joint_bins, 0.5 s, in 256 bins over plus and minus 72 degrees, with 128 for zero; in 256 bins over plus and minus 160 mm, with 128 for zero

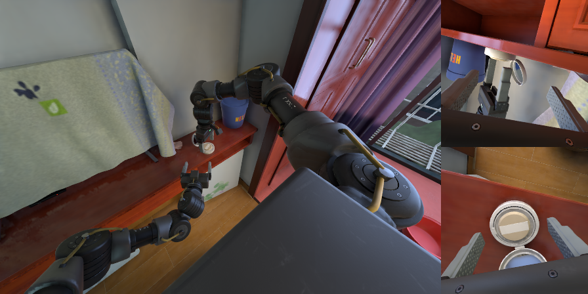R joints 92 35 -110 77 -72 5 107, 589 -334 43, 0 0 -100, -44 90 0, 92. L joints 52 -8 -118 79 51 -47 53, 505 -223 40, 78 -61 -18, 62 79 0, 100. Torso joints 681. Camera 113 -50 611, 53 -42 -73, -62 -79 0

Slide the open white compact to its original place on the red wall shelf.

124 127 128 125 131 126 126 213 128 128 128 128 128 128 128 231 128
